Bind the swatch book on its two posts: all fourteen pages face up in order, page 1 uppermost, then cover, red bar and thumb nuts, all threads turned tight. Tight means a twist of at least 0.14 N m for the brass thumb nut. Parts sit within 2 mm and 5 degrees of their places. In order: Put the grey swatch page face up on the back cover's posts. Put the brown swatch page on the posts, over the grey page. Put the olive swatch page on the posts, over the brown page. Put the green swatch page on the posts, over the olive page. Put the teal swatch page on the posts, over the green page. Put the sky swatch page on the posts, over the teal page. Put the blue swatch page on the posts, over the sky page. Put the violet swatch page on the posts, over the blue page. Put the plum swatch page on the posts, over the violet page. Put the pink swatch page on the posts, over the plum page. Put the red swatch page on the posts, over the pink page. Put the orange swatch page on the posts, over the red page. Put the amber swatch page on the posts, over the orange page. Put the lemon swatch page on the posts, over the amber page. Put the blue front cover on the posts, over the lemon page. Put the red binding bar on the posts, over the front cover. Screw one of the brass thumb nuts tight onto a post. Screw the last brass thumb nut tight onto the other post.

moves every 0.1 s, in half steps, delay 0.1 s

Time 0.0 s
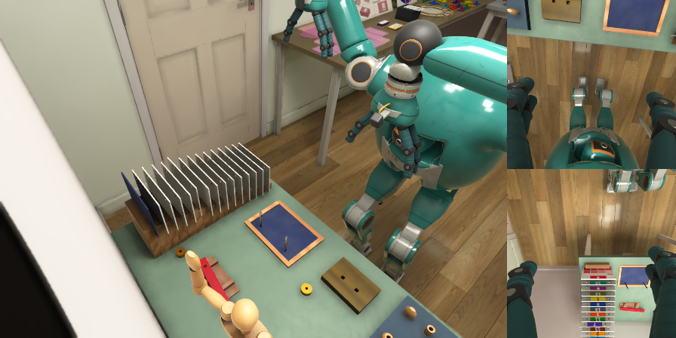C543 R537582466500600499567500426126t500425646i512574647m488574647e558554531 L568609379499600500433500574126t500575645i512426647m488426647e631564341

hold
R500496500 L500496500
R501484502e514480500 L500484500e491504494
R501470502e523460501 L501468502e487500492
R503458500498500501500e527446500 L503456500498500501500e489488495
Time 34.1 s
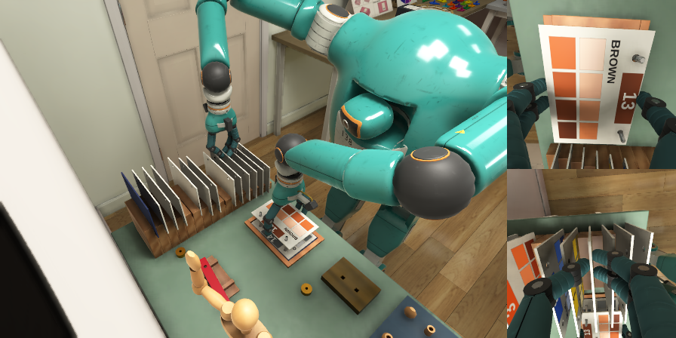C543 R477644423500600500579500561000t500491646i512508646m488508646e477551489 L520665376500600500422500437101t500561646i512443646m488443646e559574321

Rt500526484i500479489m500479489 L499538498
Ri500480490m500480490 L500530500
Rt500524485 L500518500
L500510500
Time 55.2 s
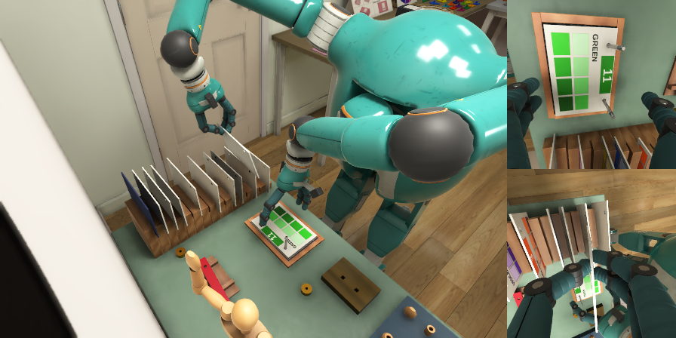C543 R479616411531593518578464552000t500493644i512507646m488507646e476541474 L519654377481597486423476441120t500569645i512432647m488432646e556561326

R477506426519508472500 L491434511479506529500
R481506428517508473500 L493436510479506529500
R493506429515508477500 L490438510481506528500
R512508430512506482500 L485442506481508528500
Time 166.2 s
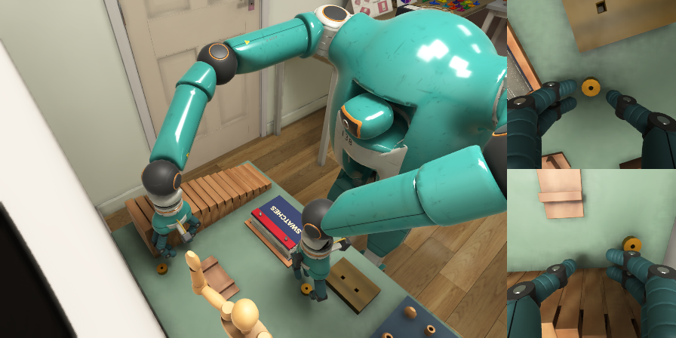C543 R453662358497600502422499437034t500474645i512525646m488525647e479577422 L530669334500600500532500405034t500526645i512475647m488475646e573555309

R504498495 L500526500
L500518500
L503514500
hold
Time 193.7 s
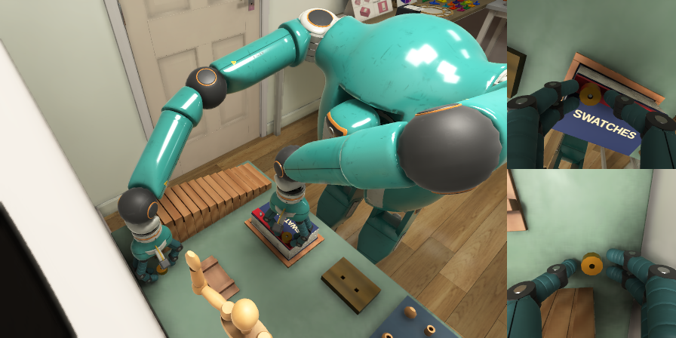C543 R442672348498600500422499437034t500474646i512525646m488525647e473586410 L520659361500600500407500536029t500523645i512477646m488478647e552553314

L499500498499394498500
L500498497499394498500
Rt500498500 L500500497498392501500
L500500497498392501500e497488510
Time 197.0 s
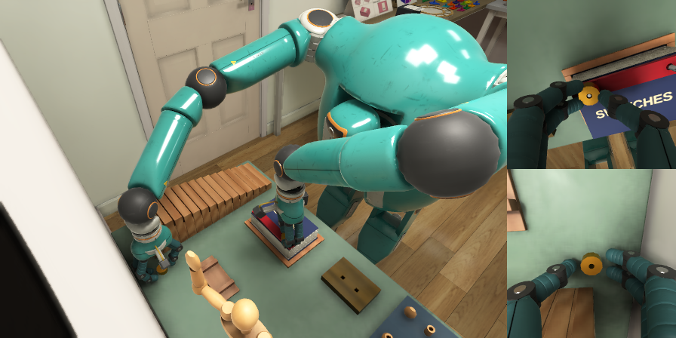C543 R442672348498600500422498437034t500474646i512525647m488525647e473586410 L519659361500600500479500598016t500516645i512483647m488484646e552554313

L503500500500604500500e502502496
Rt500499500 L503500500502602499500t500481491i500516493m500516494
L503500500502600499500t500479490i500517493m500517493
L502500499503594500500i500518493m500518493e502500496
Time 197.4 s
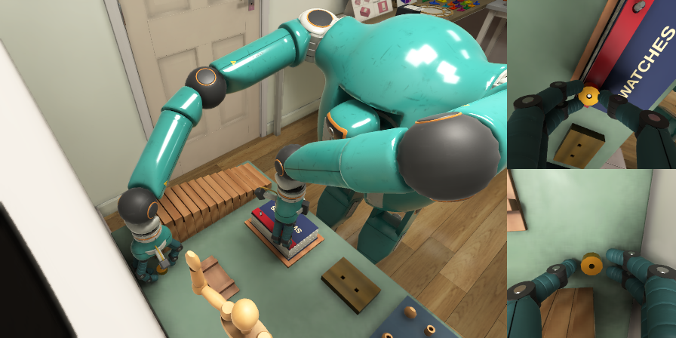C543 R442672348498600500422498437034t500474645i512525647m488525647e473586410 L520659361500600500560500580016t500516645i512483646m488484646e553555312

Ri500501500 L502500499501588502500
L502500499500578500500
L502500499500568500500
L502500499500562500500
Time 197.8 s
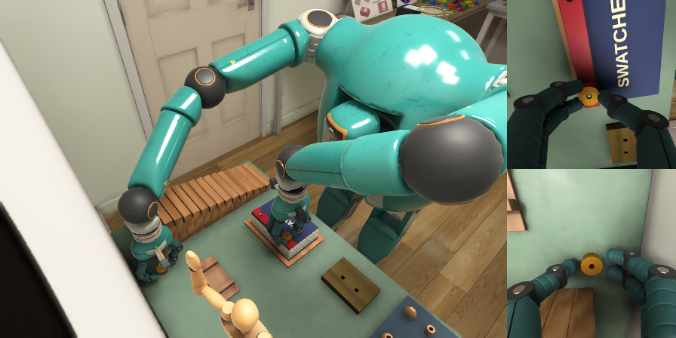C543 R442672348498600500422498437034t500474645i512525646m488525647e473586410 L520659361500600500593500538015t500516645i512483646m488484646e553555312

L500500497500556500500
L500500497502552499500e501498502
L500500500502546499500
L501500502500528500500i500519492m500514494
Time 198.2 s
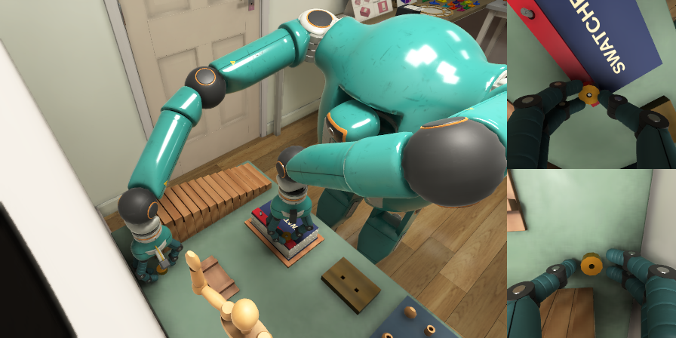C543 R442672348498600500422498437034t500474645i512525646m488525647e473586410 L520659360500600500600500498014t500516645i512482647m488486646e553555311

hold
Rt500500501
hold
L501500504499504498500
L501500504500514497500
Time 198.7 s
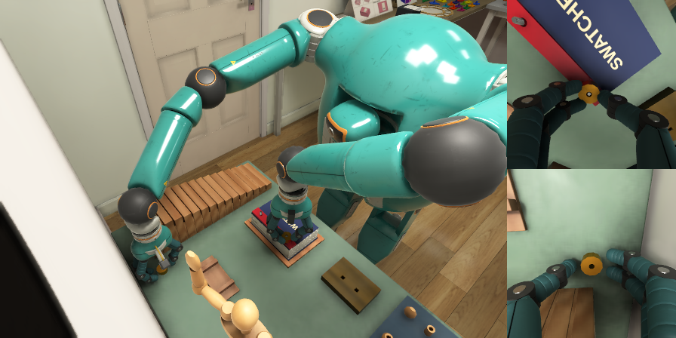C543 R442672348498600500422499437034t500474645i512525646m488525647e473586410 L520659360499600500600501490014t500515645i512482647m488487646e553555311

L501500504502522499500
Ri500499500 L501500504501526502500i500521491m500512495
L501500504500526500500
L501500504502518499500
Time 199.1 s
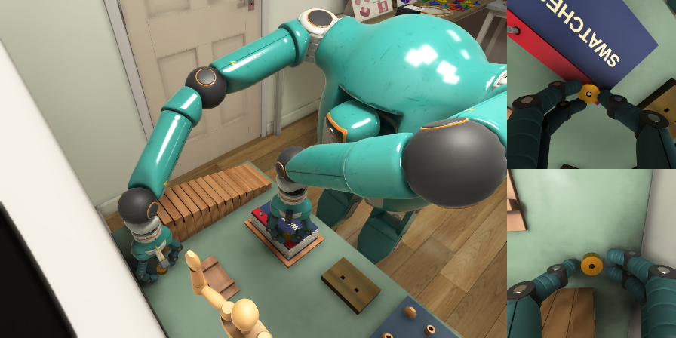C543 R442672348498600501422499437034t500474646i512525646m488525647e473586410 L520659360499600500597501475014t500515645i512481647m488487646e553555311

hold
hold
L501500504500512500500
Rt500499500 L502500503500524500500
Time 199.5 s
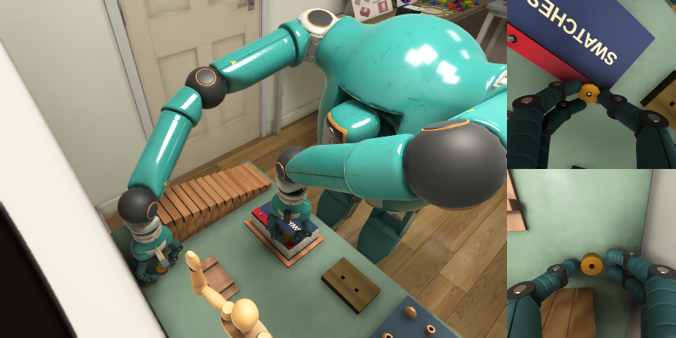C543 R442672348498600501422499437033t500474646i512525646m488525647e473586410 L520659360500600500595500470014t500515645i512481647m488487646e554556311

L502500503500530500500
L502500506502528499500
Ri500501500 L502500506502518499500i500523490m500508497
hold
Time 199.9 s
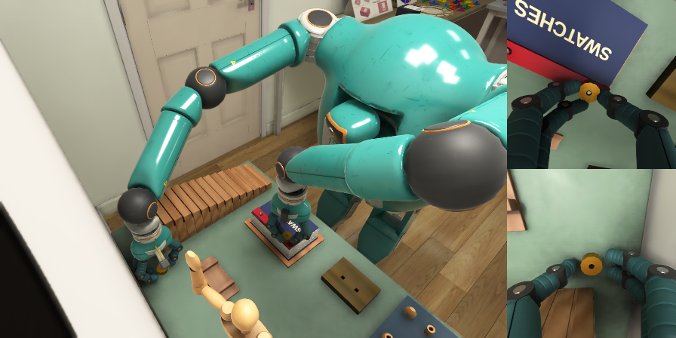C543 R442672348498600500422499437034t500474645i512524646m488525647e473586410 L520659360499600500588500453013t500515645i512481647m488490645e554556310

hold
R500504500t500503500i500497500m500496500 Lt500484493i500518493m500505498
Rt500504500i500496500m500495500 Lt500495498i500506498m500502499
R500502500m500495500 Lt500501500i500499500m500499500
Rt500505500i500496500m500495500 Lt500502500i500498500m500498500
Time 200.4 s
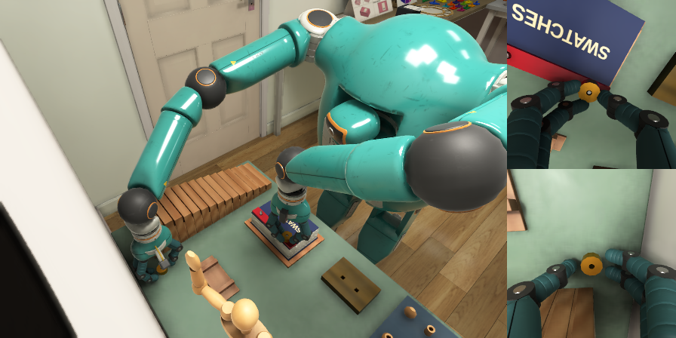C543 R442672348498600501422499437030t500475645i512522646m488522647e473586410 L520659360500600500587500450014t500516645i512480647m488490645e554556310

Rt500505500i500496500m500495500 L503498505t500503500i500497500m500497500
Rt500505500i500496500m500495500 L503490505t500504500i500496500m500496500
R497502500t500505500i500496500m500495500 L503476505500498500500t500508500i500493500m500487501
Rt500505500i500496500m500495500 L507462503500494500500i500495500m500486501e510466500
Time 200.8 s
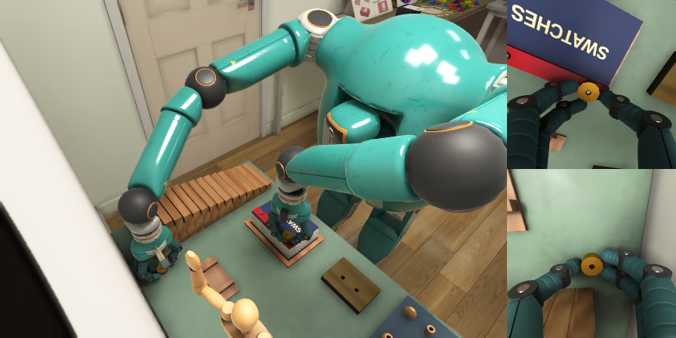C543 R442672348498600501422499437021t500479646i512518646m488517647e473586410 L520657360500600500587501450022t500519645i512476647m488485646e555554310

R500502500t500500499i500496500m500499500 L516448491499484498500i500499500
Rt500500499i500496500 L525440480499472498500t500502501i500502500m500496501
R499496498t500502499i500501500m500497499 L540444469500456500500t500501501
R500486500t500506499i500499500m500495499 L555454463500444500500m500501500
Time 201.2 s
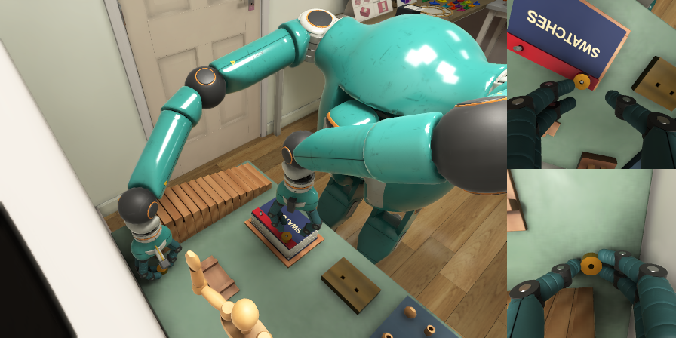C543 R442672348498600500422498437019t500479645i512515646m488516647e473586410 L524647358500600500592500460035t500525645i512473647m488474646e559547308

R508474504500496500500t500510497i500496498m500493497 L561470459500438500500
R517464510502490499500t500511497i500493498m500491497 L558484461499438498500e558474471
R534458520500478497500i500493497 L545496470499452498500e542482480
R552458532500468497500m500491497 L527500483500470500500e526490489
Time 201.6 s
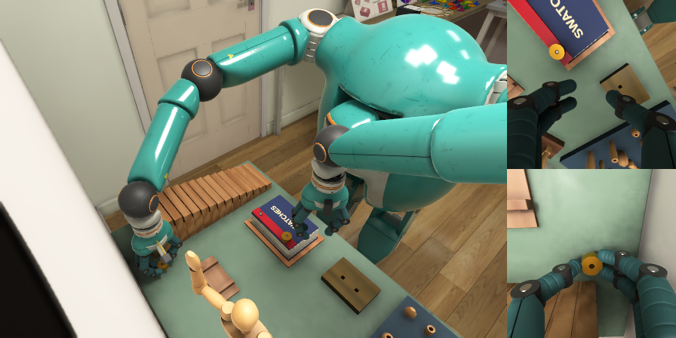C543 R445666349498600501426499433017t500481645i512515646m488515647e469578415 L537640349500600500600500508034t500526646i512475647m488475646e575538300

R567460538500460497500 L514502492502486499500
R572460539499456498500
R577472543500454497500 L500502500499500498500
R579478545500452497500
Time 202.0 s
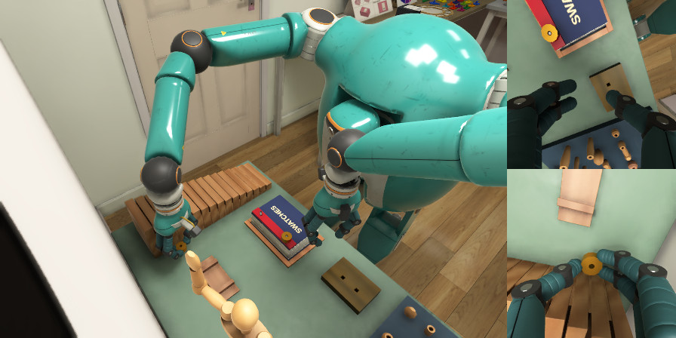C543 R457658356498600500446499416017t500481645i512515646m488515647e465569424 L540640347500600501598500518034t500526646i512475647m488475646e577538299

R580486544500452497500e492470530
R581492545500452497500e495474521
R577496543502454499500
R569498539502456499500
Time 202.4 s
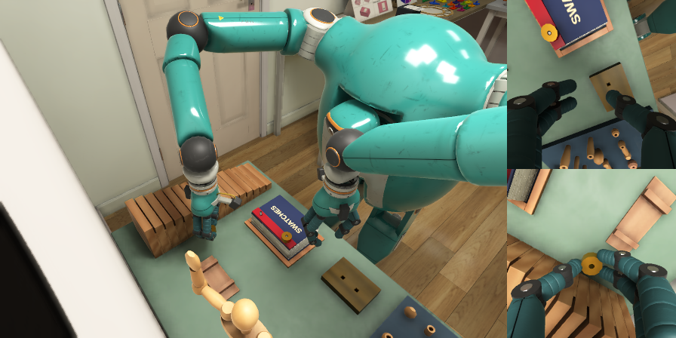C543 R477655367499600499484499401017t500481645i512515646m488515647e463562432 L540640347500600500598500518034t500526646i512475647m488475646e576538299

R565498537502460499500
R562500535502464499500
R556500531502466499500
R552500529500468497500
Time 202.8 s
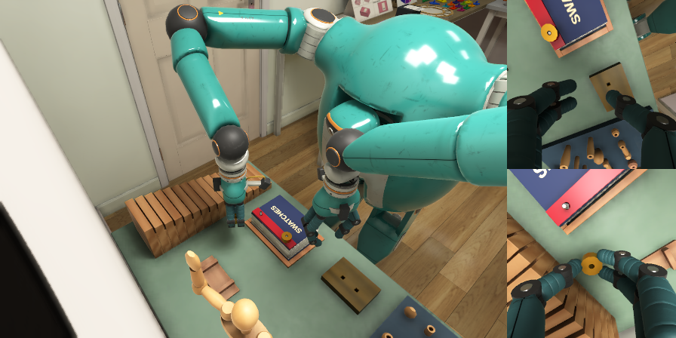C543 R489654374499600500510500400017t500481645i512515646m488515647e463560433 L540640347500600500598500517034t500526646i512475647m488475646e576538299

R539500521500476497500
R524500513500486500500
R512500506500494500500e504492495
hold
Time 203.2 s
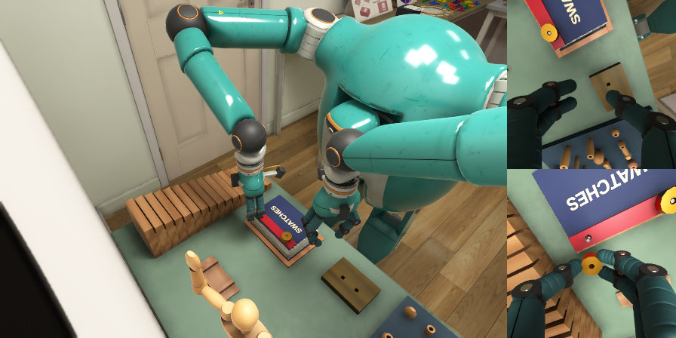C543 R498654378500600500528500404017t500481645i512515646m488515647e463560433 L540640347500600500598500517034t500526646i512475647m488475646e576538299

hold
hold
R504498502
R511498505
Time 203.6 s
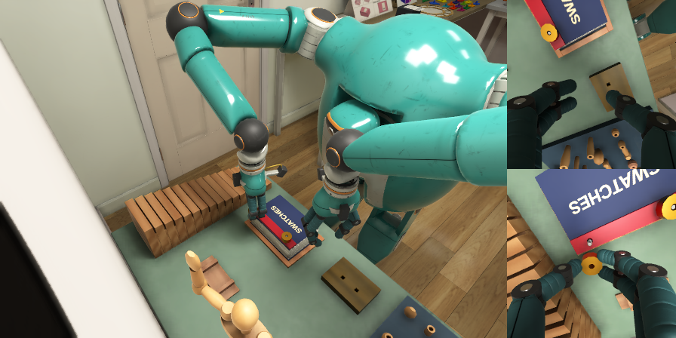C543 R499655379500600500529500404017t500481645i512515646m488515647e463559433 L540640347500600500598500517034t500526646i512475647m488475646e576538299

R519498506
R522498507
R519500506
R513504505
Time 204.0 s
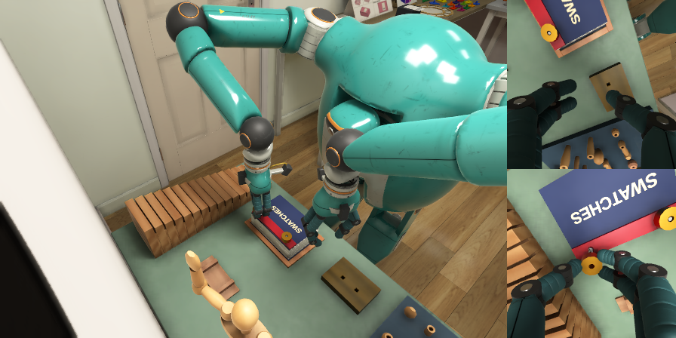C543 R503654380500600500529500404017t500481645i512515646m488515647e463559431 L540640347500600500598500517034t500526646i512475647m488475646e576538299

R507508503
R503510500
R500508500
R500506500
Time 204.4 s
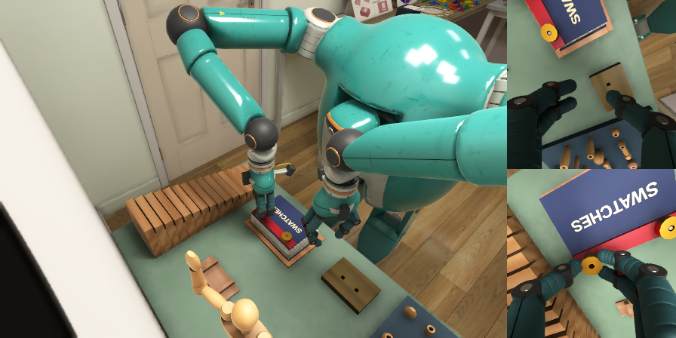C543 R504656380500600500529500404017t500481645i512515646m488515647e463560431 L540640347500600500598500517034t500526646i512475647m488475646e576538299

R500504500
hold
hold
R500502500
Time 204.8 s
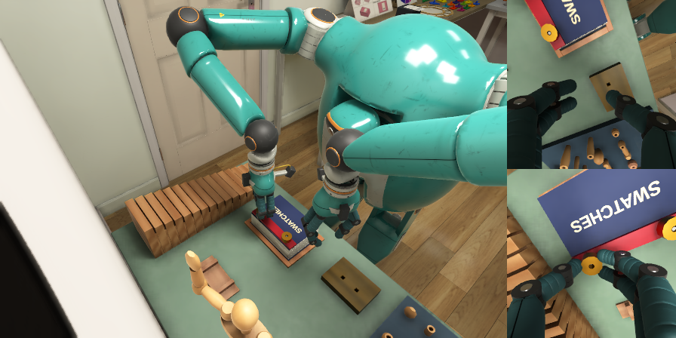C543 R504656380500600500529500404017t500481645i512515646m488515647e463561431 L540640347500600500598500517034t500526646i512475647m488475646e576538299

R500506500
R500508500
R500506500500506500500
R502502499500524500500
